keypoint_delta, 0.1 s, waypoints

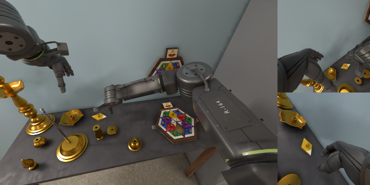R -158 475 406, 1 100 -1, -49 2 87, 21, tips 13 22 105, 20 56 105, 5 56 105, -8 34 56, -17 33 50. L -242 213 312, 0 100 0, 23 0 -97, 81, tips 13 10 103, 18 -89 104, 3 -90 105, -11 -90 102, -24 -88 86. Base. Camera 555, 0 65 76, 100 0 0

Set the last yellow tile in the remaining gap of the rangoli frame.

R421513511483500494510499513t499500500i500500500m500500500r500500499l500501499 L500499501500501499500501499 B500500500
